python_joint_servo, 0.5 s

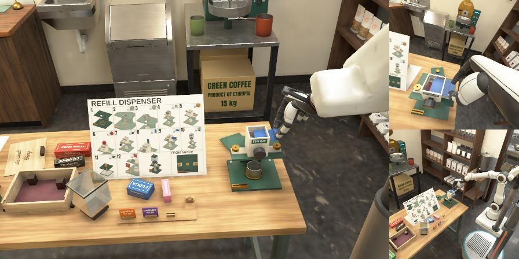R joints 2 1 119 27 26 -19, 633 72 216, 6 36 -93, 99 -17 0, 10, tips 18 45 175, 22 89 178, 9 64 89, -15 61 79, -31 59 72. Torso joints 531. Base. Camera -292 376 940, 80 -2 -61, -5 -100 -3
arm.servo_j([0.042, 0.024, 2.073, 0.465, 0.461, -0.327])
arm.gripper.move(0.010)
arm.move_thumb(0.018, 0.045, 0.175)
arm.move_index(0.022, 0.089, 0.178)
arm.move_middle(0.009, 0.064, 0.089)
arm.move_ring(-0.015, 0.061, 0.079)
arm.move_little(-0.031, 0.059, 0.072)
torso.move(0.531)
base.move(0.000, 0.000, 0.000)

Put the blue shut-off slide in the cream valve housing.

arm.servo_j([0.015, 0.021, 2.075, 0.435, 0.447, -0.270])
arm.gripper.move(0.000)
arm.move_thumb(0.024, 0.076, 0.164)
arm.move_index(0.027, 0.056, 0.165)
arm.move_middle(0.009, 0.063, 0.089)
arm.move_ring(-0.014, 0.060, 0.079)
arm.move_little(-0.030, 0.058, 0.073)
base.move(0.000, 0.000, 0.001)
